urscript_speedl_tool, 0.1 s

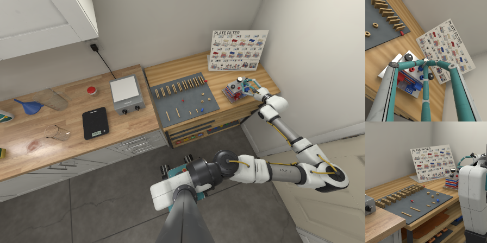R 425 792 593, -30 44 85, 82 -33 46, 5, tips 0 -14 200, 5 3 200, -6 3 199. Base. Camera 979, -1 93 36, 100 1 0

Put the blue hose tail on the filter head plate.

speedl(in_tool([-0.064, 0.085, 0.033, -0.13, 0.68, 0.63]), a=5)
rq_move(252)
set_thumb([0.000, 0.000, 0.000])
set_index([0.000, 0.000, 0.000])
set_middle([0.000, 0.000, 0.000])
set_base([0.000, 0.000, 0.00])
